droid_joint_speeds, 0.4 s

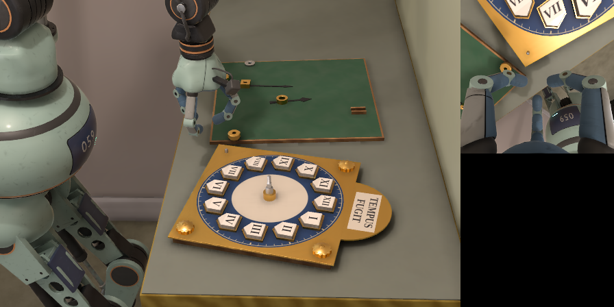R joints 10 16 132 2 26 146, 334 -64 68, -1 0 -100, -93 -37 1, 35, tips 0 -26 133, 22 13 132, -22 13 133. Torso joints 287. Base. Camera 597 -1147 781, -16 80 -57, 99 16 -5

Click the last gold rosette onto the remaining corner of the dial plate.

[-0.68, 0.00, 0.07, -0.19, -0.08, 0.12, 0.75, 0.000, 0.000, 0.000, 0.000, 0.000, 0.000, 0.000, 0.000, 0.000, 0.000, 0.000, 0.000, 0.000]
